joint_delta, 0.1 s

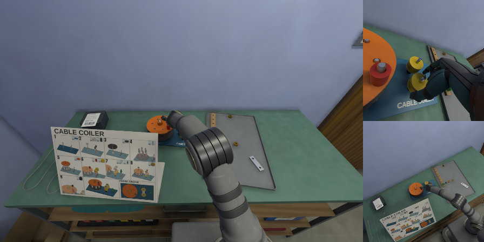R joints -32 39 -13 86 -36 39 96, 594 134 73, 11 13 -99, 71 -71 -1, 37, tips 12 5 105, 12 73 105, 5 37 62. Torso joints 517. Base. Camera 23 158 676, 74 -1 -68, -2 -100 0

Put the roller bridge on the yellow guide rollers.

R504481505492509525483499t500499500i500499500m500500500 B500500500
